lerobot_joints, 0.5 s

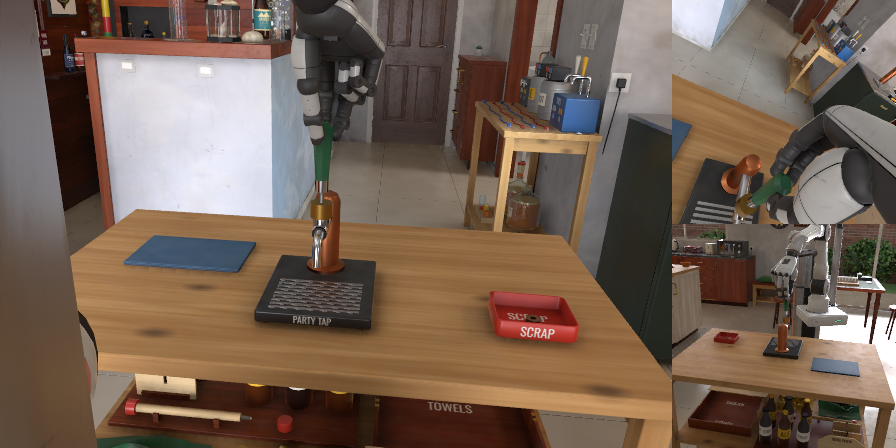R joints 39 2 99 -15 49 -9, 536 -359 289, 0 1 -100, 75 -66 -1, 20, tips 20 47 176, 34 89 178, 8 88 177, -14 61 80, -31 60 72. Torso joints 454. Camera -264 -118 443, 89 -30 -34, -31 -95 3
{"j1.pos": 38.7, "j2.pos": 2.2, "j3.pos": 99.4, "j4.pos": -14.5, "j5.pos": 48.7, "j6.pos": -8.9, "grip.pos": 14, "thumb_x.pos": 20.4, "thumb_y.pos": 47.4, "thumb_z.pos": 176.2, "index_x.pos": 33.5, "index_y.pos": 89.1, "index_z.pos": 177.7, "middle_x.pos": 8.1, "middle_y.pos": 87.8, "middle_z.pos": 177.1, "ring_x.pos": -14.3, "ring_y.pos": 60.8, "ring_z.pos": 79.7, "little_x.pos": -31.1, "little_y.pos": 59.8, "little_z.pos": 72.3, "t1.pos": 453.7}

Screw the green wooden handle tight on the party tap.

{"j1.pos": 28.3, "j2.pos": 6.3, "j3.pos": 94.3, "j4.pos": -51.2, "j5.pos": 68.3, "j6.pos": 43.3, "grip.pos": 4, "thumb_x.pos": 24.6, "thumb_y.pos": 75.6, "thumb_z.pos": 166.0, "index_x.pos": 31.0, "index_y.pos": 75.1, "index_z.pos": 173.6, "middle_x.pos": 8.0, "middle_y.pos": 76.4, "middle_z.pos": 172.6, "ring_x.pos": -14.9, "ring_y.pos": 61.7, "ring_z.pos": 79.2, "little_x.pos": -30.5, "little_y.pos": 59.8, "little_z.pos": 72.2, "t1.pos": 453.9}
